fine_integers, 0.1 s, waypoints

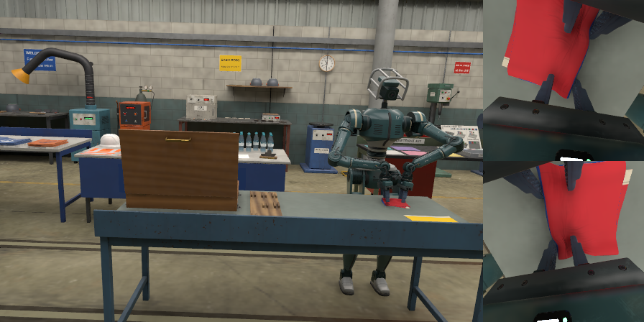R 339 -45 5, 8 13 -99, 100 1 9, 27. L 345 47 6, 9 -14 -99, -100 0 -9, 36. Base. Camera 2493 -961 663, -98 0 -20, 0 100 3
33930,-4493,529,-21782,-22030,-2421,2698,34546,4734,577,21859,-21904,2612,3631,0,0,0

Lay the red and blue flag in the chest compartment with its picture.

33895,-4520,433,-21805,-21990,-2342,3393,34550,4723,497,21837,-21891,2516,3555,-4,-26,0
